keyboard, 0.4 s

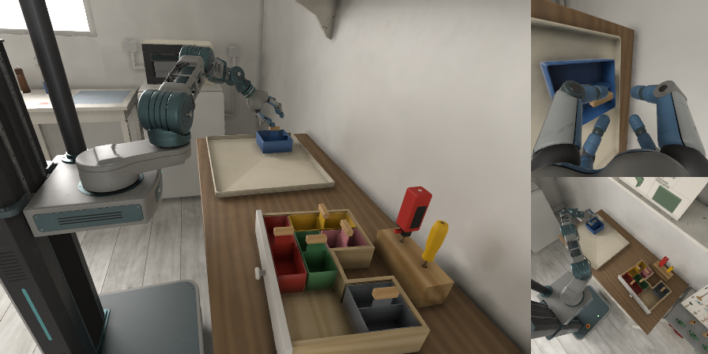R 62 408 1284, 70 70 18, 65 -51 -56, 58, tips 0 -38 158, 38 0 157, 0 38 158, -38 0 157. Base. Camera 562, 2 49 87, 100 -5 0

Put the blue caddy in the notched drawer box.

> f25 x11 thumb 0 6 0 index -5 0 0 middle 0 -7 0 ring 5 0 0
